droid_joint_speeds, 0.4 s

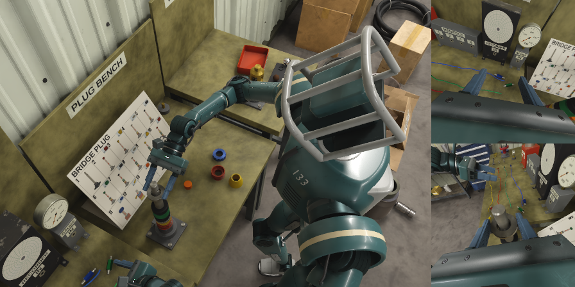R joints 41 43 -47 113 -108 46 -14, 495 -48 297, 41 78 -48, 89 -47 1, 54. L joints 49 54 -59 105 -143 36 35, 601 194 279, 80 -37 -46, -42 -91 1, 69. Torso joints 453. Base. Camera 324 502 1299, -1 -58 -81, -100 3 -1

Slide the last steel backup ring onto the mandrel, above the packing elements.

[-0.22, -0.04, -0.09, -0.17, -0.03, -0.24, -0.26, 0.56, 0.00, 0.00, 0.00, 0.00, 0.00, 0.00, 0.00, 0.37, 0.000, 0.000, 0.000, 0.000]
